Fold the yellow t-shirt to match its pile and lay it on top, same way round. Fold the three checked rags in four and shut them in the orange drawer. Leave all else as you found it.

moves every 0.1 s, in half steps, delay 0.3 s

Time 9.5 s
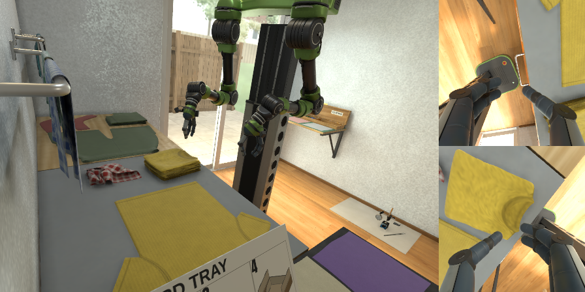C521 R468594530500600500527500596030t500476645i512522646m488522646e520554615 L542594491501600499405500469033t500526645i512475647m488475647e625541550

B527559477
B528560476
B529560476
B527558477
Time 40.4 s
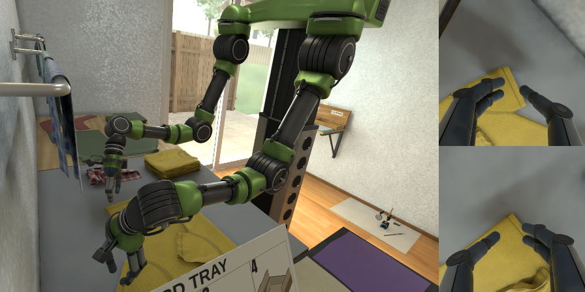C521 R415622428497600495475504597032t500475646i512524647m488524647e480576501 L453622353489599497409491541024t500521645i512480646m488480647e540571404

R500510493506464499500t500507498i500496498m500496499 L507510497501530491500
R500510493506464499500t500498501i500502501m500502501 L507510497501528491500
R500508493504464498500i500502501 L508508498500528493500
R500508493504466498500 L508508498501528494500
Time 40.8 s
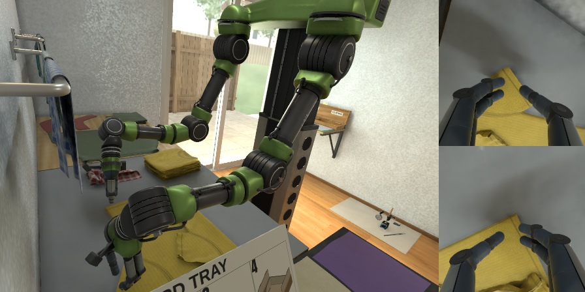C521 R415624427498600497456502590022t500480644i512519646m488519646e476574497 L454624352494600499417496556024t500521645i512480646m488480647e536568400

R500508493504468498500t500498501 L508508498501528494500
R500504496503478499500 L506504499501520494500
R501502498
R502500501500496500500
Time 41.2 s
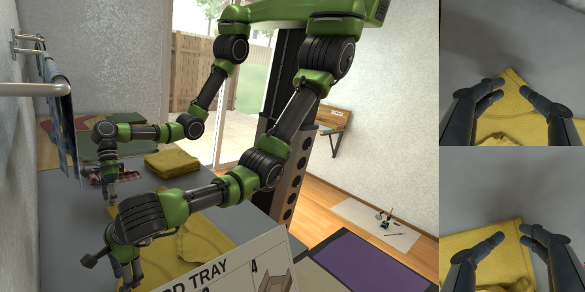C521 R415626426500600499438501579025t500479645i512520646m488521646e472570493 L455626351498600500428499569024t500521645i512480646m488480647e533565397

L502498501500502500500
hold
hold
hold
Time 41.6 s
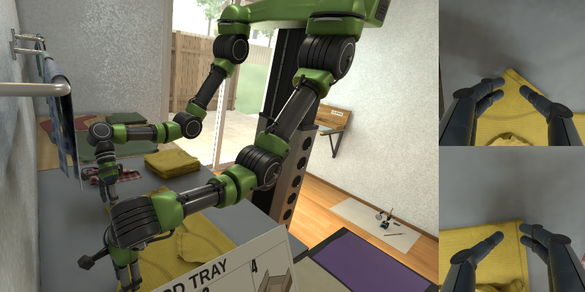C521 R415627425500600500433500574026t500478645i512520646m488521646e471570492 L455627351500600500432500574024t500521645i512480646m488480647e532564396

R501506498 L501508503
R501514498 L501516503
R502522497 L501522503
R502524497 L500522500
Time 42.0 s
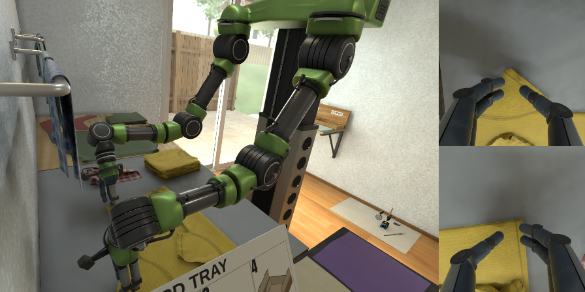C521 R415627425500600500433500574026t500478645i512520646m488521646e470570492 L455627351500600500433500574024t500521645i512480646m488480647e532564395

R502526497 L500524500
R502524497 L500522500
R501516498 L500516500
hold
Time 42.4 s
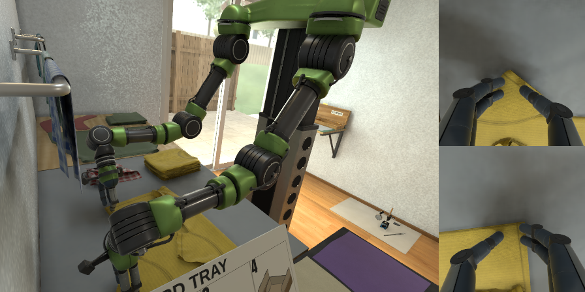C521 R415631424500600500433500574026t500478645i512520646m488521646e470569491 L455631351500600500433500574024t500521645i512480646m488480647e531563395

hold
hold
hold
hold
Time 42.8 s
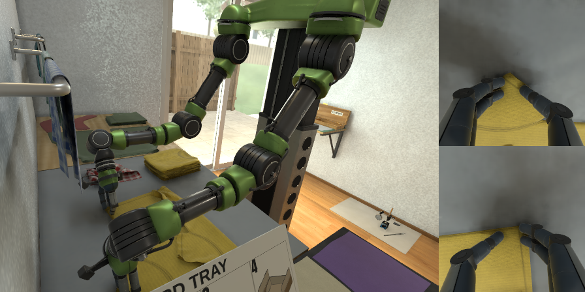C521 R415633424500600500433500574026t500478645i512520646m488521646e470569491 L455634351500600500433500574024t500521645i512480646m488480647e530563395

L503498502
L503496502
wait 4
R503500502 L501500503
R503502502 L501504503
R502506501 L501506503
R502506501 L502506501
